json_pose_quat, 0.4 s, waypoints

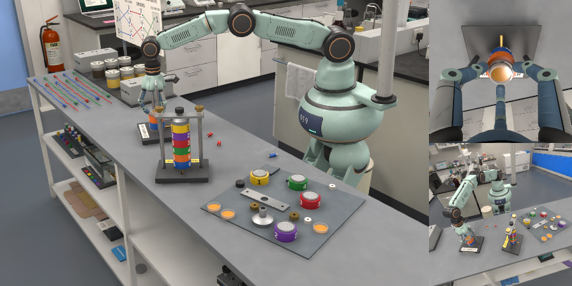R 625 -286 111, 1 -1 -100, 66 75 0, 48, tips 0 -32 147, 28 16 146, -28 16 146. Base. Camera 1167 1334 783, -40 -81 -44, -89 45 -2
{"arm": {"position": [0.625, -0.286, 0.111], "rotation": [0.004, 0.355, 0.935, -0.002], "gripper": 0.048, "thumb": [0.000, -0.032, 0.147], "index": [0.028, 0.016, 0.146], "middle": [-0.028, 0.016, 0.146]}, "base": [0.000, 0.000, 0.000]}

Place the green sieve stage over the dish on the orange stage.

{"arm": {"position": [0.624, -0.286, 0.122], "gripper": 0.052, "thumb": [0.000, -0.034, 0.147], "index": [0.030, 0.017, 0.146], "middle": [-0.030, 0.017, 0.146]}}
